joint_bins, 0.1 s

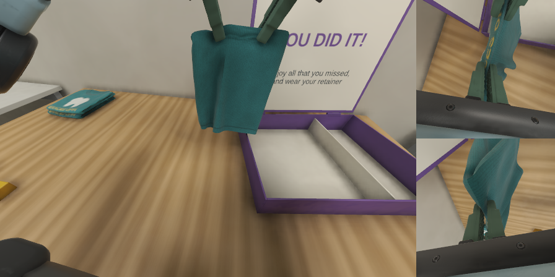R joints 158 14 -83 61 -66 89 130, 599 -18 332, 24 41 -88, -92 -19 -34, 7. L joints 152 20 -68 75 -85 99 -22, 585 70 334, 38 -27 -88, -92 -19 -34, 6. Torso joints 253. Base. Head 12 42. Camera 242 17 359, 73 16 -67, 21 -98 0

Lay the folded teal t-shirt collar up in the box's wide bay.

128 128 128 128 128 128 128 19 128 128 128 128 128 128 128 10 128 129 115 128 128 128
